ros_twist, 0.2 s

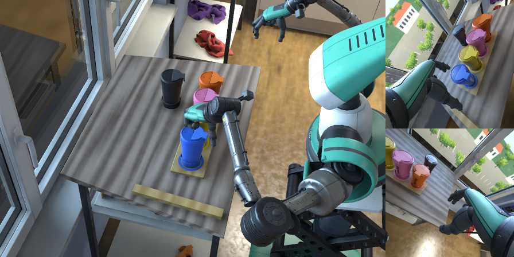R 334 -399 259, 0 0 -100, 100 0 0, 70, tips 15 4 125, 23 89 125, 6 90 125, -10 40 66, -22 39 59. L 472 90 218, 0 0 -100, -77 63 0, 96, tips 15 10 124, 23 -104 125, 6 -104 125, -10 -40 66, -21 -39 59. Base. Camera 312 1131 1333, 12 -68 -72, -97 -23 5

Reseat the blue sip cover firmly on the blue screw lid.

right_twist: {linear: {x: 0.000, y: 0.000, z: 0.000}, angular: {x: 0.00, y: 0.00, z: 0.00}}
right_gripper: {position: 0.070}
right_thumb: {thumb_x: 0.000, thumb_y: 0.000, thumb_z: 0.000}
right_index: {index_x: 0.000, index_y: 0.000, index_z: 0.000}
right_middle: {middle_x: 0.000, middle_y: 0.000, middle_z: 0.000}
right_ring: {ring_x: 0.000, ring_y: 0.000, ring_z: 0.000}
right_little: {little_x: 0.000, little_y: 0.000, little_z: 0.000}
left_twist: {linear: {x: 0.103, y: -0.132, z: -0.095}, angular: {x: 0.00, y: 0.00, z: 0.00}}
left_gripper: {position: 0.096}
left_thumb: {thumb_x: 0.000, thumb_y: 0.000, thumb_z: 0.000}
left_index: {index_x: 0.000, index_y: 0.000, index_z: 0.000}
left_middle: {middle_x: 0.000, middle_y: 0.000, middle_z: 0.000}
left_ring: {ring_x: 0.000, ring_y: 0.000, ring_z: 0.000}
left_little: {little_x: 0.000, little_y: 0.000, little_z: 0.000}
cmd_vel: {linear: {x: 0.000, y: 0.000}, angular: {z: 0.00}}
